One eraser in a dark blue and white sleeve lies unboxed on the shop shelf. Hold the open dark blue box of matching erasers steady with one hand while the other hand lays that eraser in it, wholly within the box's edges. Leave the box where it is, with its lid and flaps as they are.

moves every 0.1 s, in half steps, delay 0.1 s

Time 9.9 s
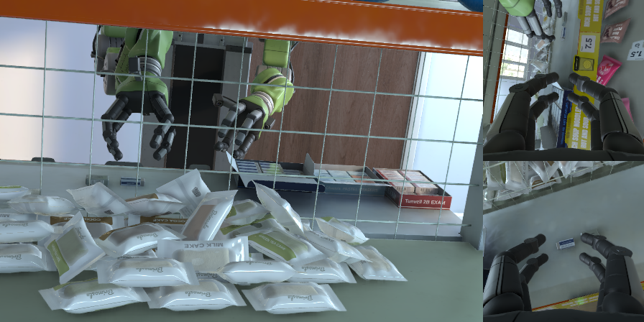C516 R466596591504567426401511504054t518465646i518535647m482535647r482465647e445585705 L507599630467532411488592537015t518516647i518485646m482485646r482515646e533593763

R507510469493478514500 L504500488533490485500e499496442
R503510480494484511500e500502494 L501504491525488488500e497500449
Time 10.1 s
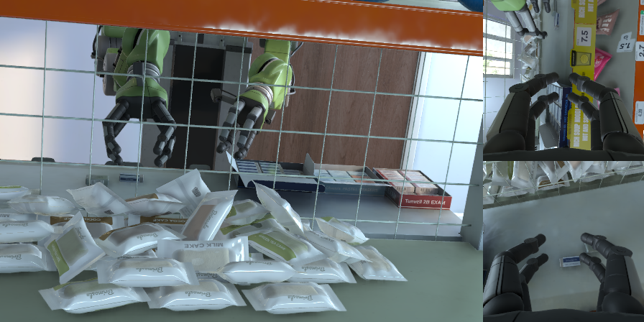C516 R467597586508566425400506495054t518465646i518535647m482535647r482465647e445585703 L508600628473545415492587549015t518516647i518485646m482485646r482515646e532593756

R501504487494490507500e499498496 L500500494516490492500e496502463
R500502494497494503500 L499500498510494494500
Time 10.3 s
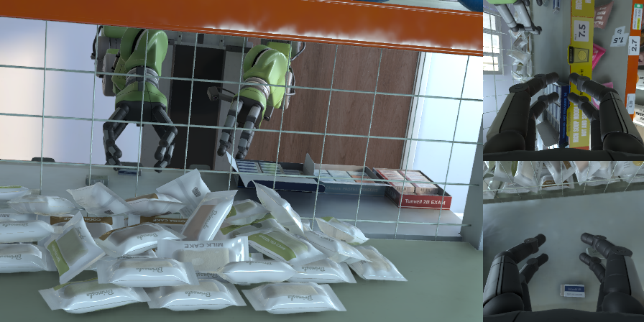C516 R467598584509565424400502490054t518465646i518535647m482535647r482465647e445585702 L508600627477552418494584554015t518516647i518485646m482485646r482515646e532593751

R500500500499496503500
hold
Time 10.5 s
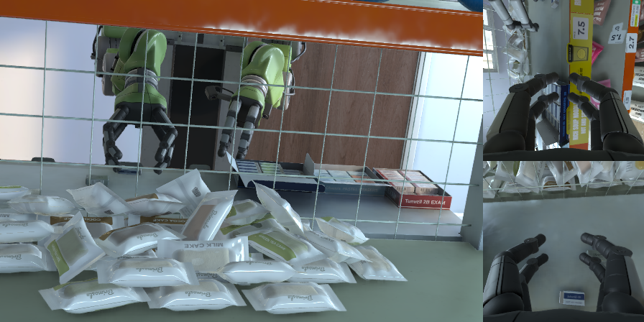C516 R468598583510564424401500488054t518465646i518535647m482535647r482465647e445585701 L508601626481556419494581558015t518516647i518485646m482485646r482515646e532593748

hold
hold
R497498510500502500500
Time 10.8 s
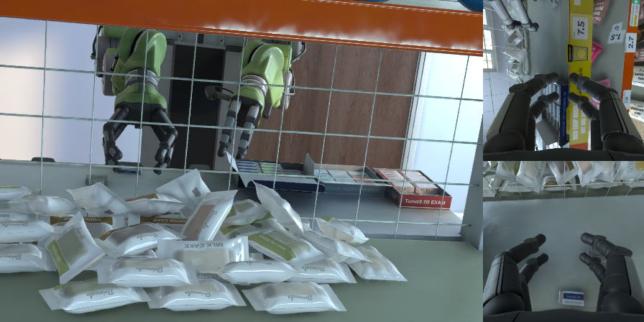C516 R468598583510564424401500487054t518465646i518535647m482535647r482465647e445585701 L508601626481556420494581558015t518516647i518485646m482485646r482515646e532593748

R493498520
R488500539499504498500
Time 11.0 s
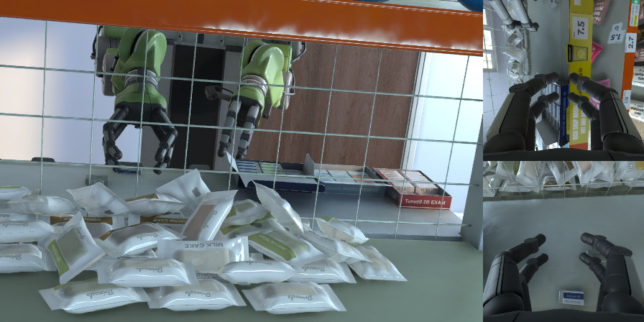C516 R467598584509564424401500488054t518465646i518535647m482535647r482465647e445585702 L508601626481556420494581558015t518516647i518485646m482485646r482515646e532593748

R481500555499508498500
R482500557500508500500
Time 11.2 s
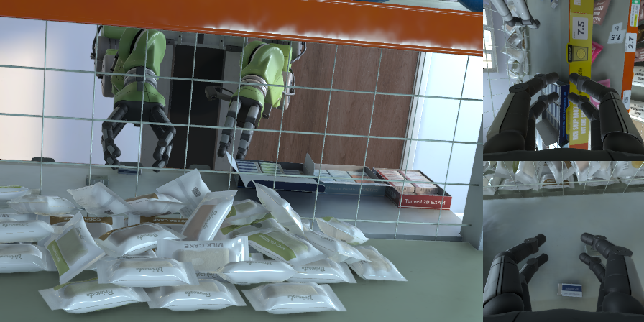C516 R466598587509564424401500489054t518465646i518535647m482535647r482465647e444587705 L508601626481556420494581558015t518516647i518485646m482485646r482515646e532593748

R485500549500506500500
R489500532500504500500
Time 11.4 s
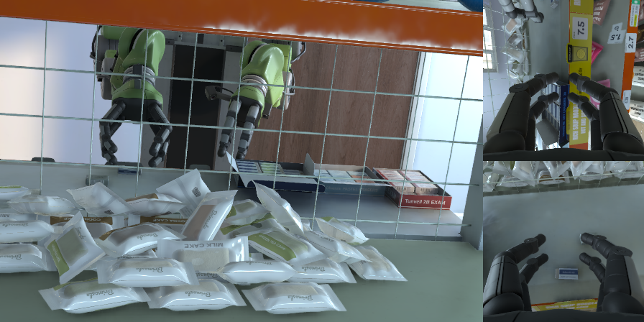C516 R464598594507564423400501492054t518465646i518535647m482535647r482465647e443589710 L508601626481556420494581558015t518516647i518485646m482485646r482515646e532593748

R493500520503504501500
hold
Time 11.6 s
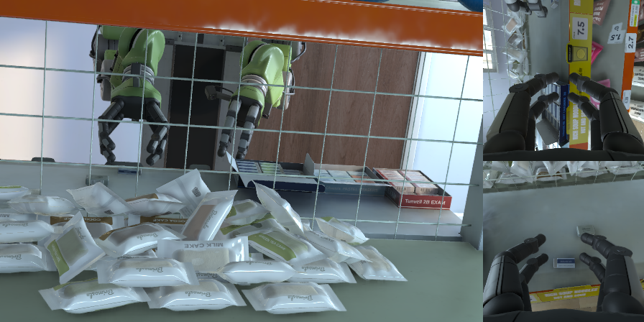C516 R463599598505564423400501494054t518465646i518535647m482535647r482465647e442591714 L508601626481556419494581558015t518516647i518485646m482485646r482515646e532593748

hold
hold
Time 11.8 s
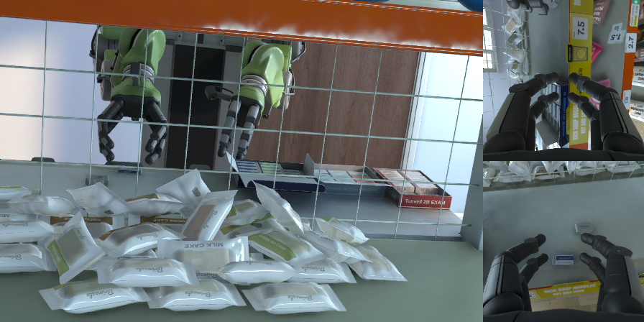C516 R462599599504564424400500495054t518465646i518535647m482535647r482465647e442591714 L508601626481556420494581558015t518516647i518485646m482485646r482515646e532593748

hold
R500500504
R500504506497502499500 L501498502
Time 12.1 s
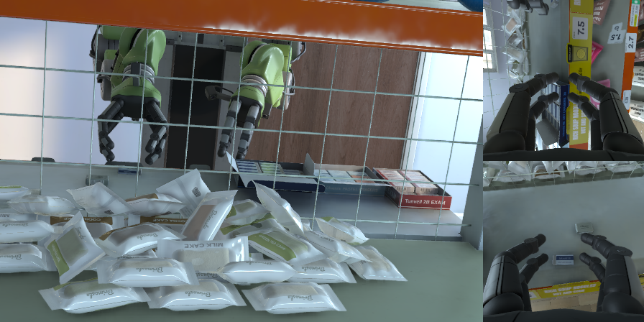C516 R462599598504565424400500495054t518465646i518535647m482535647r482465647e442591714 L508601626481556420494581558015t518516647i518485646m482485646r482515646e532593748

R502508506
R502512506500502500500
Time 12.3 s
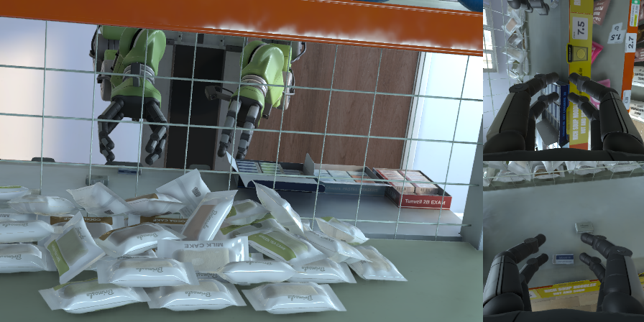C516 R462599599504564423400500495054t518465646i518535647m482535647r482465647e442591715 L508601626481556420494581558015t518516647i518485646m482485646r482515646e532593748

R499510503
R499510503
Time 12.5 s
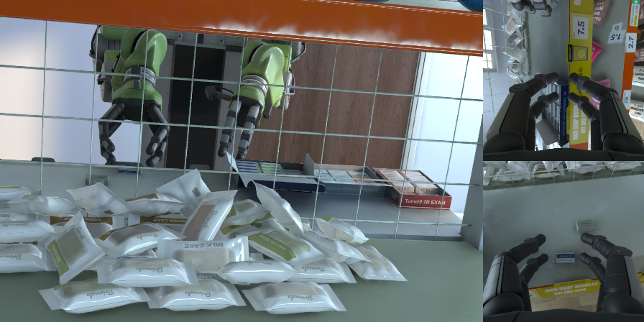C516 R463600599503564423400501496054t518465646i518535647m482535647r482465647e442592716 L508601626481556420494581558015t518516647i518485646m482485646r482515646e532593748

R499510503
R499510503
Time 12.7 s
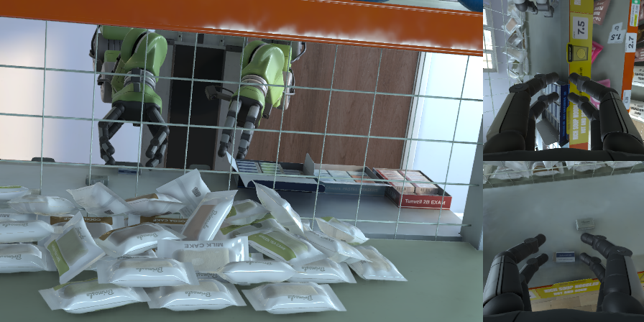C516 R463602599503564423400500496054t518465646i518535647m482535647r482465647e442592716 L508601626481556420494581558015t518516647i518485646m482485646r482515646e532593748

R498510501
R500510500
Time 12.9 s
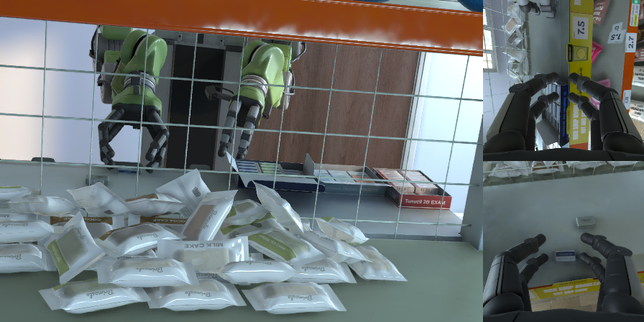C516 R462603599503564423400500496054t518465646i518535647m482535647r482465647e442593716 L508601626481556420494581558015t518516647i518485646m482485646r482515646e532593748

R501498502
hold
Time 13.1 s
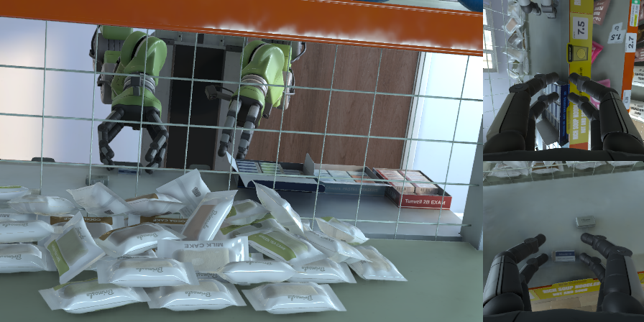C516 R462603599503564423400500496054t518465646i518535647m482535646r482465647e442593716 L508601627481556419494581558015t518516647i518485646m482485646r482515646e532593748

hold
hold
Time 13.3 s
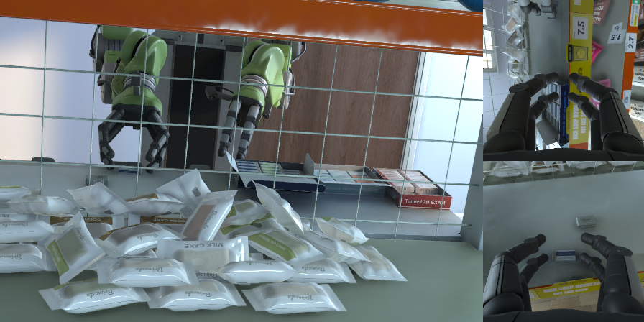C516 R463603599503564423400500496054t518465646i518535647m482535647r482465647e442593716 L508601626481556420494581558015t518516647i518485646m482485646r482515646e532593748

hold
hold
R499498498t500501500i500498500m500498500r500502500 L499500498
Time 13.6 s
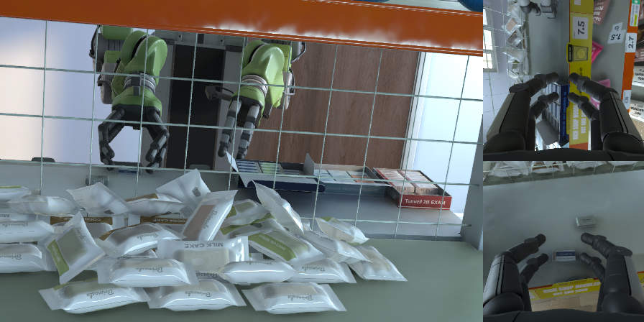C516 R463603599503564423400500496054t518465646i518535647m482535647r482465647e442593716 L508601626481556420494581558015t518516647i518485646m482485646r482515646e532593748

R499498496t500505500i500495500m500495500r500505500e500496496 L499502496e498510490
Ri500495500m500495500r500505500e501496497 L497506493e499512486
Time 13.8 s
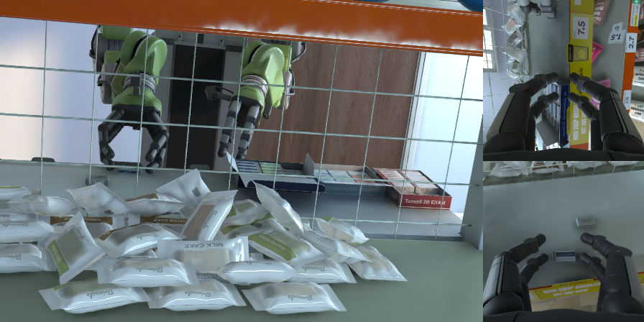C516 R462603599503564423400500496052t518466646i518534647m482534647r482466647e442593716 L508601626481556419494581558015t518516647i518485646m482485646r482515646e532593748

Rt500505500i500495500m500495500r500505500e500496500 L496506489e498512484
R501500502t500505500i500495500m500495500r500505500 L498506490
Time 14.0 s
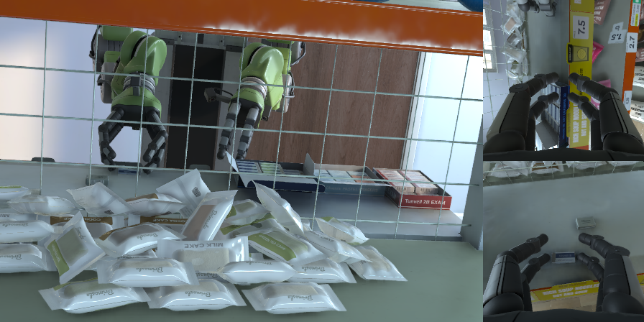C516 R462603599503564423400500496045t518470646i518531647m482531647r482469647e442592716 L508602625481556420494581558015t518516647i518485646m482485646r482515646e531595746

Rt500502500i500496499m500496499r500504499 L499506492
Rt500505499i500491498m500491498r500509498 L498504494
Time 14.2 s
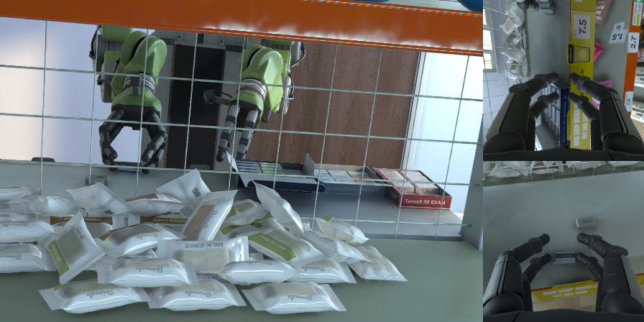C516 R462603599503564423400500496040t518472646i518528647m482529647r482472647e442592716 L508603623481556420494581558015t518516647i518485646m482485646r482515646e531595745

Rt500508498i500488497m500487497r500513497 L499502496
Rr500512497 L499500498502500499500
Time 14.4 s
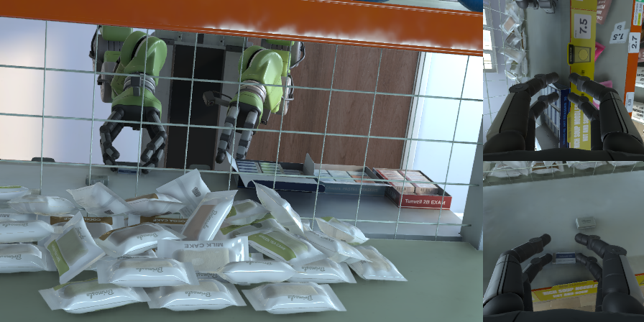C516 R463603599503564423400500496033t518475646i518524646m482528646r482473646e442592716 L508603623481556420494581558015t518516647i518485646m482485646r482515646e531596744

Rt500498501i500505501m500499500r500501500 L500500500
Rm500498501
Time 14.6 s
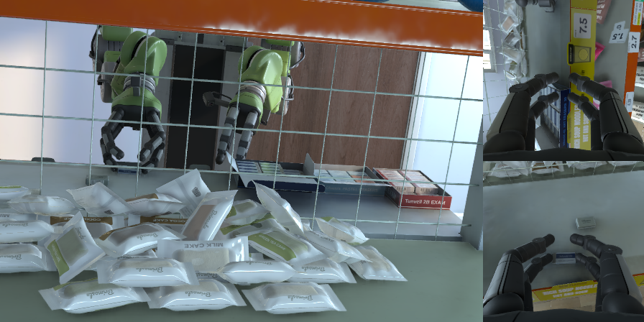C516 R463603599503564423400500496021t518480645i518517644m482527646r482474646e442592716 L508603622481557420495581559015t518516647i518485646m482485646r482515646e531595744

Ri500508502
Rr500502500 L498498501
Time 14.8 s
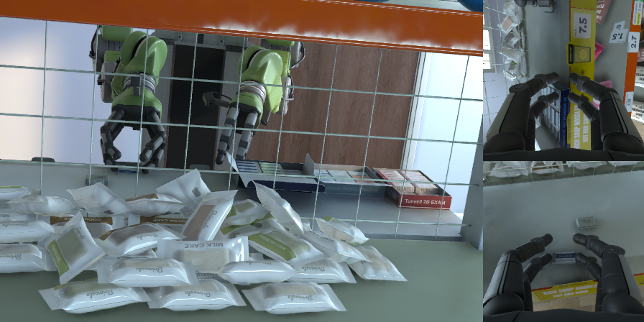C516 R463603599503564423400500496033t518475646i518524646m482528647r482472647e442592716 L508603622481557420495581559015t518516647i518485646m482485646r482515646e531595743

hold
Rm500497499r500503500
